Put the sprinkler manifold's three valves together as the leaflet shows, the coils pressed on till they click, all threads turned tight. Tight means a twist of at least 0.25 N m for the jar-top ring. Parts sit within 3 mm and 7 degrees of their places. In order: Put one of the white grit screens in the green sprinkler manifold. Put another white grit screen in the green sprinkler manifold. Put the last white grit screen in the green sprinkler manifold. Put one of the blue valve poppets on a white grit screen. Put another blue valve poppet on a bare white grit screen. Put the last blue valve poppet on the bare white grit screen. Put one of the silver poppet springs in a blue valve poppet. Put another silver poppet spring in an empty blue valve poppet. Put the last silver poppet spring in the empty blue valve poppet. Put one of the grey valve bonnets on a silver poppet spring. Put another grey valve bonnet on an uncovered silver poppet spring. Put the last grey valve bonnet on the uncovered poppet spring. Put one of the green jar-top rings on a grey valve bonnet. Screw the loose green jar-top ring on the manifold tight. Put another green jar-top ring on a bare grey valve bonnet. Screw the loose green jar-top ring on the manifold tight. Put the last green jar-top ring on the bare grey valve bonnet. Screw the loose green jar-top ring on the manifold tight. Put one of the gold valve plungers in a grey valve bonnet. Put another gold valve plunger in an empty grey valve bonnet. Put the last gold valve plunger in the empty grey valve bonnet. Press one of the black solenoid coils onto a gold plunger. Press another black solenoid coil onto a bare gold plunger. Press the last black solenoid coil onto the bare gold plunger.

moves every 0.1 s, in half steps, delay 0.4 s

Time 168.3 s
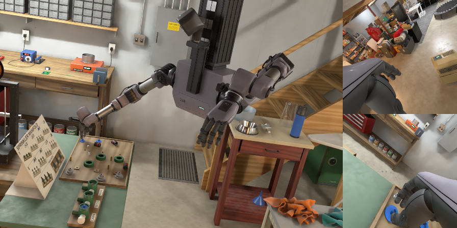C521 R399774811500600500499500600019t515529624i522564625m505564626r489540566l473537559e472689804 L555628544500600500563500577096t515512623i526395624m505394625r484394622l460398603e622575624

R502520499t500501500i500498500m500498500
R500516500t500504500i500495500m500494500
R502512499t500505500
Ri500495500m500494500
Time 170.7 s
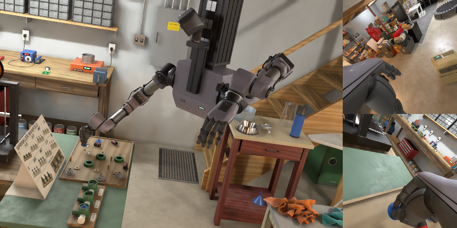C521 R409768774500600501432499574002t515537625i521555625m505553626r488541558l473538553e483692808 L555628544500600500563500577096t515512623i526395624m505394625r484394622l460398603e622575624

R533482371500428500500
R532484370499426498500
R532486370497426499500
R532486370497428499500
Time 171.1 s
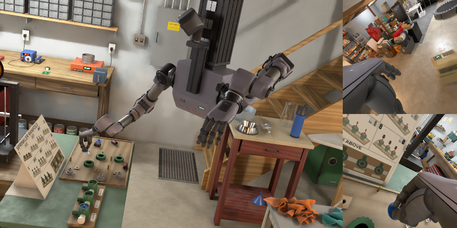C521 R416763748500600500405500531002t515537625i521555625m505553626r488542557l473539552e493702803 L555628544500600500563500577096t515512623i526395624m505394625r484394622l460398603e622575624

R534488368498428501500
R533490371498428501500
R533492371499426498500
R532494370499426498500
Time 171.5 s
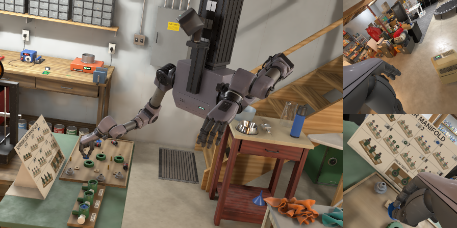C521 R422760725500600501401500486002t515537625i521555625m505553626r488542557l473539552e501712789 L555628544500600500563500577096t515512623i526395624m505394625r484394622l460398603e622575624

R532494370497428499500
R536496367497426499500
R534494368499426498500
R532494370499428498500
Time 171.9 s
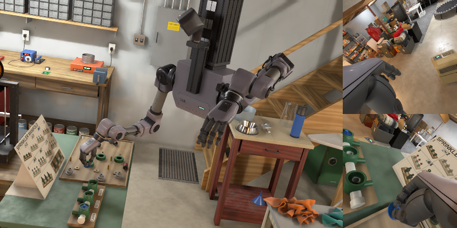C521 R429758695500600501424500435002t516537625i521555625m505553626r488542557l473539552e505719770 L555628544500600500563500577096t515512623i526395624m505394625r484394622l460398603e622575624

R533500371499430498500
R529508383499440498500
R524518408499462498500
R516524437
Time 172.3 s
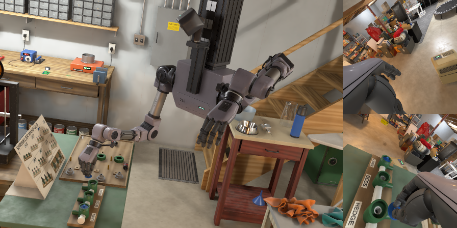C521 R436757669500600501467501406002t516537625i521555625m505553626r488542557l473539552e503720748 L555628544500600500563500577096t515512623i526395624m505394625r484394622l460398603e622575624

R511520469500498500500
R504508488
hold
hold
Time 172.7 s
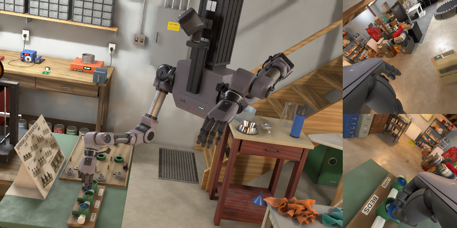C521 R442759647500600500501500400002t516537625i521555625m505553626r488542557l473539552e498715726 L555627543500600500563500577096t515512623i526395624m505394625r484394622l460398603e622575624

hold
hold
R498500501
hold
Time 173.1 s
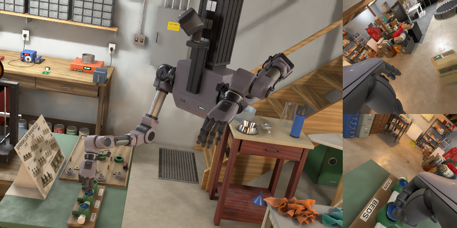C521 R443761645500600500501500400002t516537625i521555625m505553626r488542557l473539552e498714723 L555628544500600500563500577096t515512623i526395624m505394625r484394622l460398603e622575624

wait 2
R498502501
R497506499
R499510498
R502510499
R500510500
R500512500
R500512500
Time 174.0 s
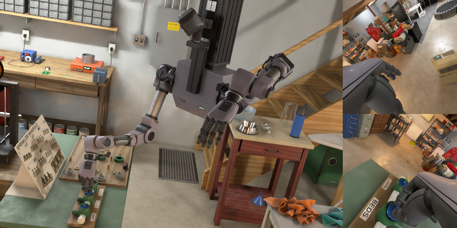C521 R442762645500600500501500400002t516537625i521555625m505553626r488542557l473539552e498714723 L555628544500600500563500577096t515512623i526395624m505394625r484394622l460398603e622575624

R500510500
R500508500t500504499i500498500m500498499
R500506500t500501500i500500501m500499500
R500504500t500499500i500501500m500501500
